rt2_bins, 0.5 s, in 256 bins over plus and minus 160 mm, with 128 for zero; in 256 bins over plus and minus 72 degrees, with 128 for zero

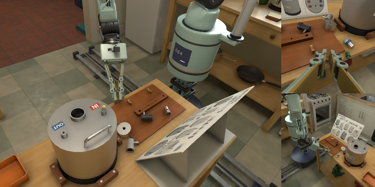R 661 41 40, 39 66 -64, 86 -51 0, 9. Camera 1094 581 720, -54 -49 -69, -73 68 9

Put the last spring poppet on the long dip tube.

0 138 133 185 128 128 127 255
